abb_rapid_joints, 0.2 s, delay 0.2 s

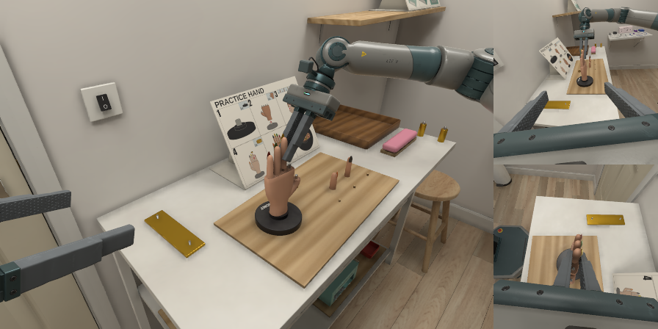R joints 105 55 -95 95 -58 71 -44, 638 -238 209, 8 56 -83, 99 -15 0, 16. L joints 54 42 -12 102 -70 85 -29, 609 211 311, 18 -92 -36, -98 -19 0, 128. Torso joints 580. Base. Camera 257 271 555, 61 -61 -51, -72 -70 -3
T_ROB_R: MoveAbsJ [105.0,54.8,-95.3,94.7,-57.8,70.7,-44.2], vmax, fine, tool0;
T_ROB_R: g_MoveTo 15.5;
T_ROB_L: MoveAbsJ [53.9,42.3,-11.9,101.6,-69.9,85.4,-29.3], vmax, fine, tool0;
T_ROB_L: g_MoveTo 128.0;
Set_torso [580.0];
Set_base [0.0,0.0,0.0];

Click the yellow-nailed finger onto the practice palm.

T_ROB_R: MoveAbsJ [104.8,55.3,-95.2,95.0,-57.8,70.5,-44.4], vmax, fine, tool0;
T_ROB_R: g_MoveTo 0.0;
T_ROB_L: MoveAbsJ [53.9,42.3,-11.9,101.7,-69.9,85.4,-29.3], vmax, fine, tool0;
Set_base [0.1,-0.2,0.0];
